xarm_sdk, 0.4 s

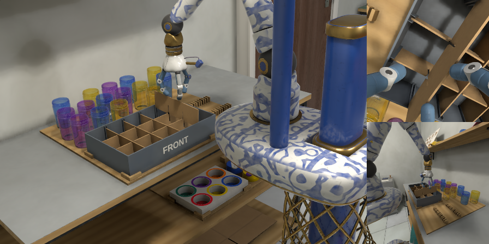R 464 43 165, 0 0 -100, 0 100 0, 58, tips 0 -37 146, 32 18 146, -32 18 146. Base. Camera -712 1104 803, 66 -61 -43, -70 -72 -5
arm.set_servo_cartesian([464.2, 42.9, 165.1, 179.8, 0.1, -179.9])
arm.set_gripper_position(344)
arm.move_thumb(0.0, -36.9, 146.4)
arm.move_index(31.9, 18.3, 146.4)
arm.move_middle(-31.9, 18.1, 146.3)
base.move(0.0, 0.0, 0.0)

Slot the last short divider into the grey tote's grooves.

arm.set_servo_cartesian([464.0, 43.1, 124.1, 179.9, 0.1, -179.9])
arm.set_gripper_position(347)
arm.move_thumb(0.0, -36.3, 146.4)
arm.move_index(32.2, 18.3, 146.3)
arm.move_middle(-31.6, 18.0, 146.5)
base.move(0.0, 0.1, 0.0)
